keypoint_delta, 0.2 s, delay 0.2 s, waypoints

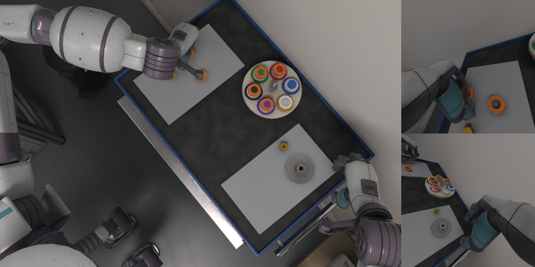R 346 887 26, 0 100 1, 27 -1 96, 46, tips 21 25 153, 34 92 155, 9 91 155. L -42 1019 422, 0 100 1, -30 1 -95, 15, tips 25 -33 134, 28 -81 136, 9 -54 83. Base. Camera 1042, 0 99 17, 100 0 0

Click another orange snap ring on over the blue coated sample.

R500500500499499495501499504t500500500i500500500m500500500 L557449480503500513494500486t502481491i502519490m500500496 B500500500
